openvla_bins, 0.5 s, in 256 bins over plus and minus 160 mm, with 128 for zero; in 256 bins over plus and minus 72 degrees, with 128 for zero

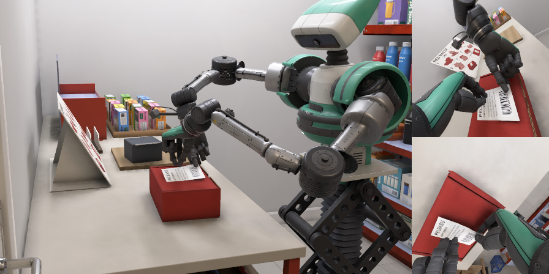R -30 83 1420, 23 67 -70, 8 70 71, 0, tips 16 42 124, 17 51 125, 6 45 63, -10 43 56, -22 42 51. L -79 71 1371, -14 92 37, 61 37 -70, 0, tips 15 -42 124, 24 -50 125, 6 -50 125, -10 -42 60, -21 -41 54. Base. Camera 1379, 1 -98 -22

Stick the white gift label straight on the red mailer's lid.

128 128 128 128 128 128 0 128 128 128 128 128 128 128 128 128 128 128 128 128 128 128 128 151 133 128 128 128 0 128 128 128 128 128 128 128 128 128 128 128 128 128 128 128 128 128 128
